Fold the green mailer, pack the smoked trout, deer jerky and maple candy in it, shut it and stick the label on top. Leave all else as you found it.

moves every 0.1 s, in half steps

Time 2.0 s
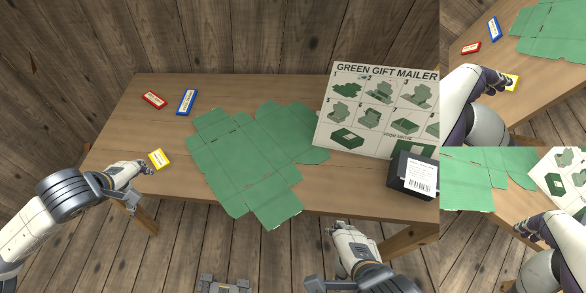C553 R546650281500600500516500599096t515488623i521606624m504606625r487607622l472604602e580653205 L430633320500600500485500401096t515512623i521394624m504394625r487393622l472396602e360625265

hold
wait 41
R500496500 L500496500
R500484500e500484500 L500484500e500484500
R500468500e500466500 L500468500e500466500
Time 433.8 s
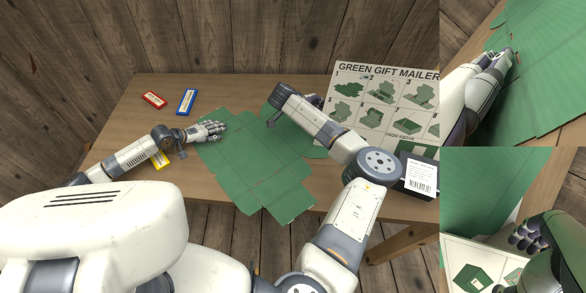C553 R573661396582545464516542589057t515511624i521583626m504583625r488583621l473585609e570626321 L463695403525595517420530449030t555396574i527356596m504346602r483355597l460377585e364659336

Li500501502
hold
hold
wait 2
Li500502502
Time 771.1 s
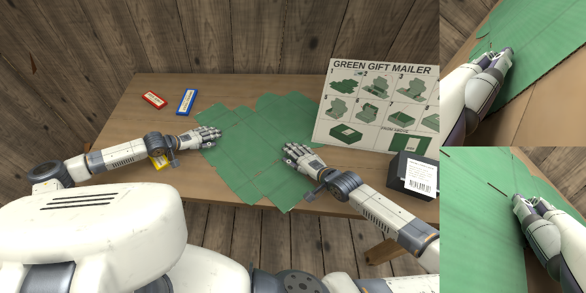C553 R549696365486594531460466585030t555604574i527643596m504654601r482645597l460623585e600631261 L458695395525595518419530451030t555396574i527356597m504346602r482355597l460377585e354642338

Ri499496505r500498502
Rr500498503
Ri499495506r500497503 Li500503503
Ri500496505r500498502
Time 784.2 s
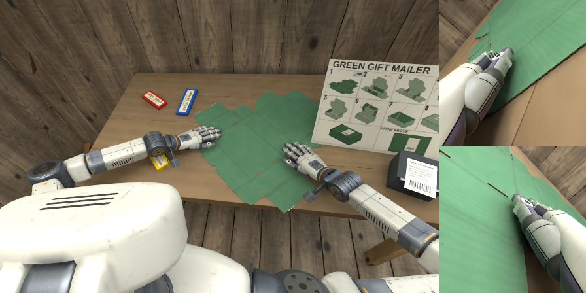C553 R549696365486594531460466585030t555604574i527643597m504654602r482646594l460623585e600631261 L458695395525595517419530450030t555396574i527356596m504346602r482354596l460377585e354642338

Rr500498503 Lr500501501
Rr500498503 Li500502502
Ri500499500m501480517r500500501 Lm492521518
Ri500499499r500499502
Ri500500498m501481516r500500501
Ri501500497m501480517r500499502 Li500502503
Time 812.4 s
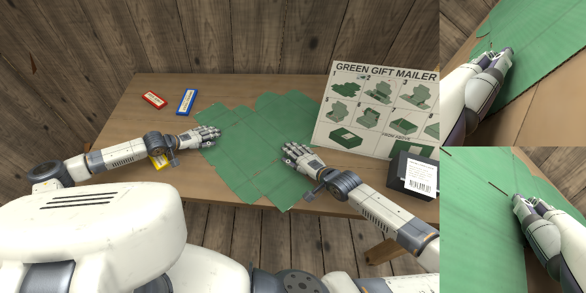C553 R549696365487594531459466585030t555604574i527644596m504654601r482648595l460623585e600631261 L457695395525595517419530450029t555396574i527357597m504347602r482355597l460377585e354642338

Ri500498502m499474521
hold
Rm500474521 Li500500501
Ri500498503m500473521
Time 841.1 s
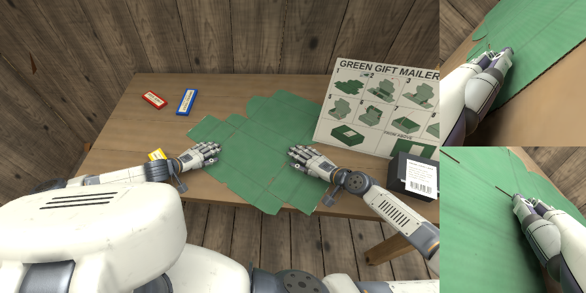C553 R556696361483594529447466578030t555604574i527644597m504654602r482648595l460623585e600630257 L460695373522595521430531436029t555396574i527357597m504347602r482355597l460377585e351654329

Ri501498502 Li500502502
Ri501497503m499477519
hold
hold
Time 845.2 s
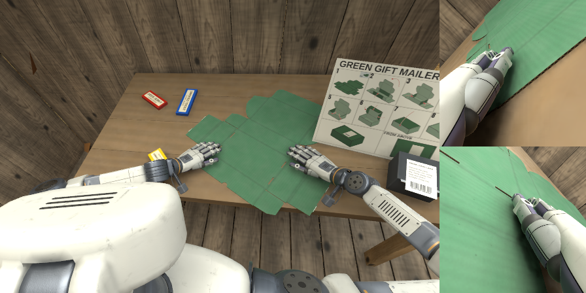C553 R556696361483594529447466578030t555604574i527643597m504653602r482648595l460623585e600630257 L460695373522595521430531436030t555396574i527356596m504346601r482355596l460377585e351654329

Li500500501m503520518r500500499
Lr500501502
Li500501502
Li500501501m503521519r500501503
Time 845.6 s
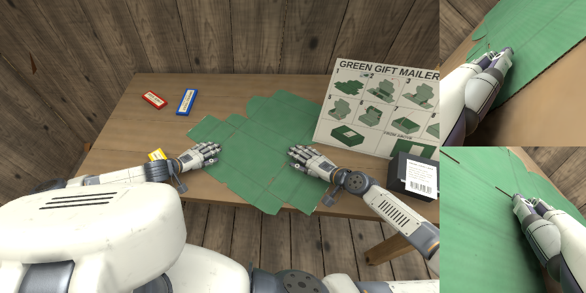C553 R556696361483594529447466578030t555604574i527643597m504653602r482648595l460623585e600630257 L460695373522595521430531436030t555396574i527356596m504346601r482355596l460377585e351654329

Li500502502r500500502
Lr500502503
Rm500478518 Lm503520518r500500501
hold
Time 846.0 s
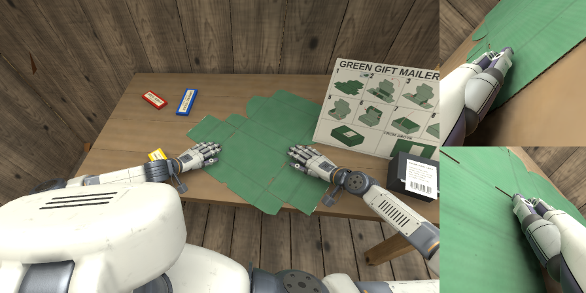C553 R556696361483594529447466578030t555604574i527643597m504653602r482648595l460623585e600630257 L460695373522595521430531436030t555396574i527356597m504346602r482355597l460377585e351654329

Ri500497504
Lm503521518
Rm500478519
Ri500498503 Lm503520517
Ri500498502
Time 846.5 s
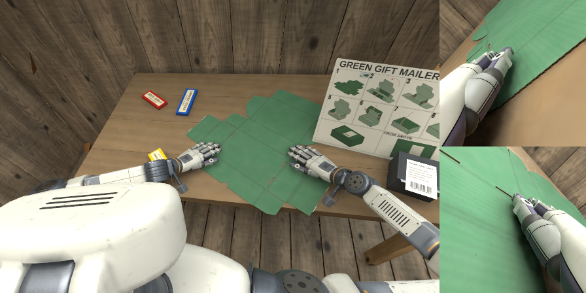C553 R556696361483594529447466578030t555604574i527644596m504654601r482648595l460623585e600630257 L460695373522595521430531436030t555396574i527356597m504346602r482355597l460377585e351654329

Lm502520517
Ri500497503 Lr500501500
hold
Ri500496504 Lr500500499
hold
Rm500477520
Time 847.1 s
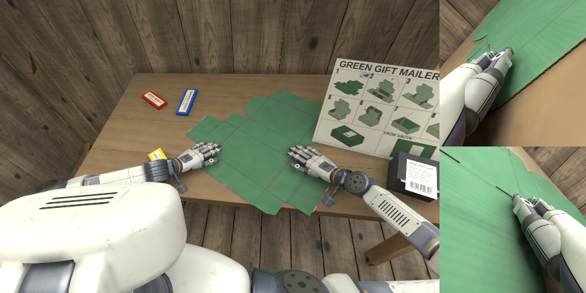C553 R556696361483594529447466578030t555604574i527644596m504654602r482648595l460623585e600630257 L460695373522595521430531436029t555396574i527357597m504347602r482355598l460377585e351654329

Li500502502r500500498
Lr500499497
Ri500496504 Lr500499496
Ri500496505m500477519 Lr500498495
Lr500498495
Lr500500501
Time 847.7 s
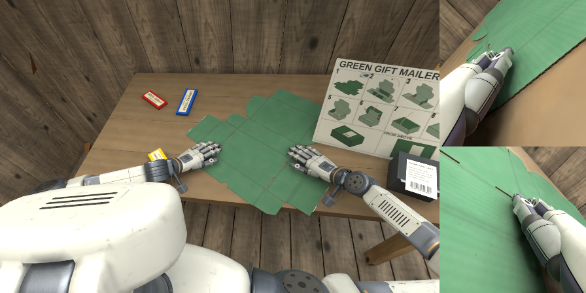C553 R556695361483594529447466578030t555604574i527643597m504653602r482648595l460623585e600630257 L460695373522595521430531436030t555396574i527357597m504347602r482354594l460377585e351654329

Rm500477519 Lr500502504
hold
Ri500496504
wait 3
Rm500478518
Lm503521518
Ri500497503
hold
Li500501502
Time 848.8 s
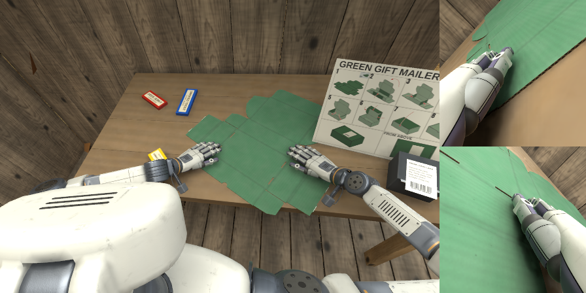C553 R556696361483594529447466578030t555604574i527643597m504653602r482648595l460623585e600630257 L460695373522595521430531436030t555396574i527357597m504347602r482355597l460377585e351654329

hold
hold
Li500503503r500501501
Li500504504
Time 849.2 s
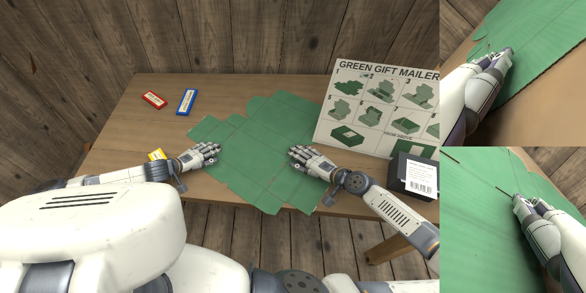C553 R556696361483594529447466578030t555604574i527643597m504653602r482648595l460623585e600630257 L460695373522595521430531436030t555396574i527356597m504347602r482355597l460377585e351654329

Ri500497504m501478518 Li500503503
Li500501501r500501502
hold
hold
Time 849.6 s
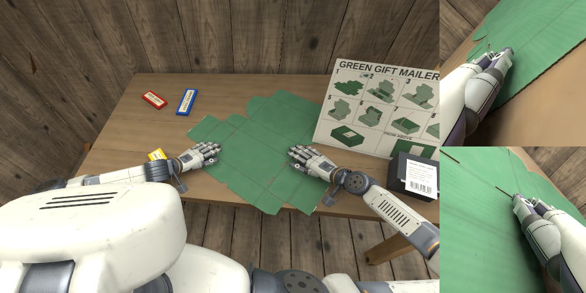C553 R556696361483594529447466578030t555604574i527644597m504653602r482648595l460623585e600630257 L460695373522595521430531436030t555396574i527356597m504347602r482355598l460377585e351654329

Rm500478519 Lr499500500
hold
Ri500497503
Lr500500499
hold
Ri500496504 Lr500501501
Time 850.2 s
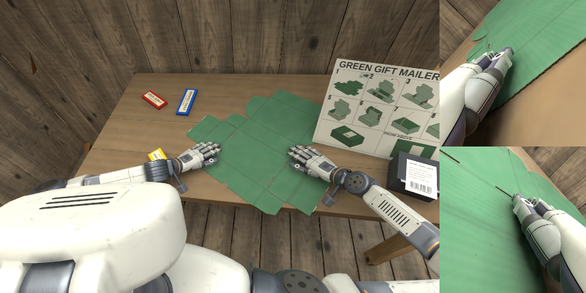C553 R556696361483594529447466578030t555604574i527644596m504654601r482648595l460623585e600630257 L460695373522595521430531436030t555396574i527356597m504347602r482355597l460377585e351654329

hold
hold
hold
Ri500496505
Li500502502
Rm500477519 Lr501501501
hold
hold
Rm500477519
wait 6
Ri499496504
hold
Rm500478519 Li499502502
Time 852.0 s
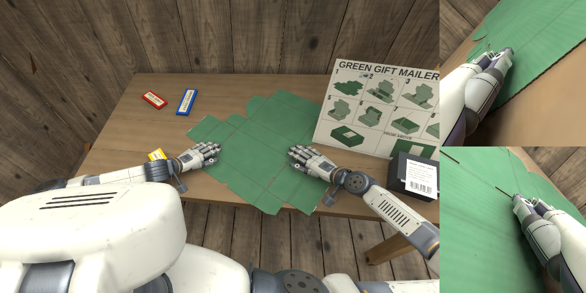C553 R556696361483594529447466578030t555604574i526643597m504653602r482648595l460623585e600630257 L460695373522595521430531436029t555396574i527357597m505347602r483355597l460377585e351654329

Ri500496504 Lr500501501
Rm501478519
hold
Lm502521518
hold
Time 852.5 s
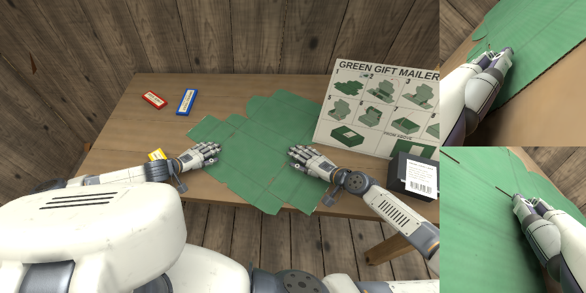C553 R556696361483594529447466578030t555604574i527643597m504654602r482648595l460623585e600630257 L460695373522595521430531436029t555396574i527357597m504347602r482355597l460377585e351654329

hold
hold
hold
hold
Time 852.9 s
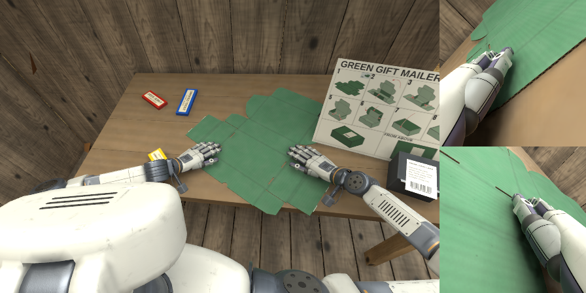C553 R556696361483594529447466578030t555604574i527643597m504654602r482648595l460623585e600630258 L460695373522595521430531436029t555396574i527357597m504347602r482355597l460377585e351654329

hold
Ri500496505 Li500502503
hold
Rm501477519 Li500502502
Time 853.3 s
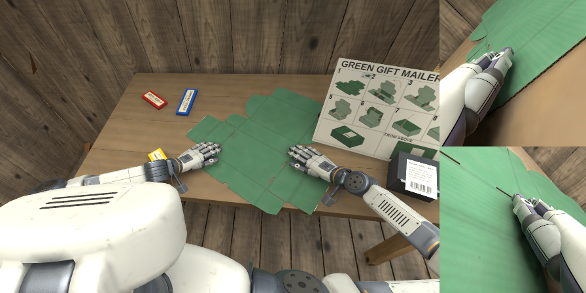C553 R556696361483594529447467578030t555604574i526644597m504654602r482648595l460623585e600630258 L460695373522595521430531436029t555396574i527357597m505347602r482355597l460377585e351654329

hold
hold
hold
Ri501496504m502477519 Lr500501502
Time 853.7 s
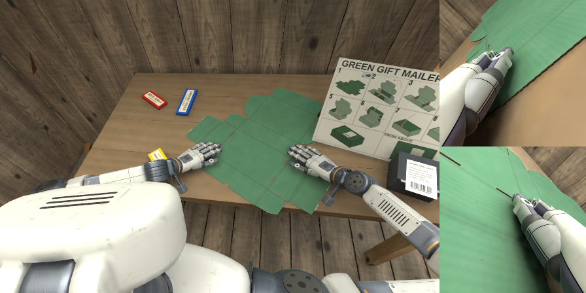C553 R556695362483594529447467578030t555604574i526644597m503654602r482648595l460623585e600630258 L460695373523595521430531436029t555396574i527357597m505347602r483355597l460377585e351654329

Li499502502
Ri502496504 Lr499501501
Rm503477519 Li499502503r499500500
Lm500520518
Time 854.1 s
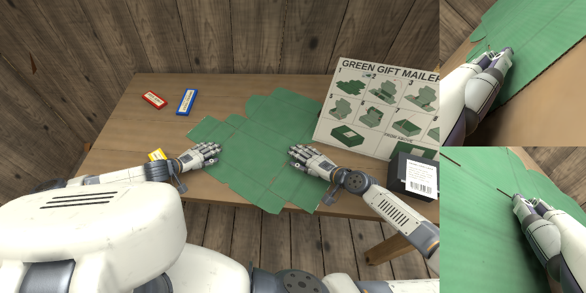C553 R556695362483594528447467578030t555604574i526644597m503654602r482648595l460623585e600630258 L460695373523595521430531436029t555396574i527357597m505347602r482355597l460377585e351654329

hold
Ri503496505 Li498502502r500499500
Li498501501r500501500
Rm504476520 Lr500500499
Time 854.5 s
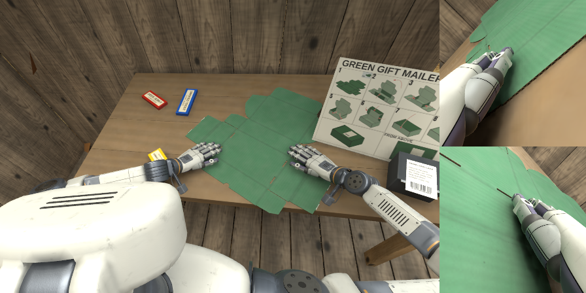C553 R556696362483594528447467578030t555604574i526644597m503654601r482648595l460623585e600630258 L460695373523595521430531436029t555396574i527357597m505347602r482355598l460377585e351654329

Lm500519517r500501501
Ri503495505 Lr500499499
Lm499519517
Ri503495504 Lr500499498
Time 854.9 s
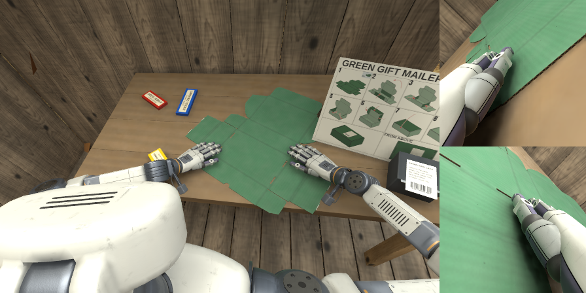C553 R556695362483594528448467578030t555604574i526644597m504654602r482648595l460623585e600630258 L460695373523595521429531436030t555396574i526357597m505347602r482355598l460377585e351654329

Rm504476520 Li500501502m499519516r500499498
Ri504496504 Lm499518516r500500499
Ri503495505m505476520 Li500501501m499519516r500499498
Lr500499497
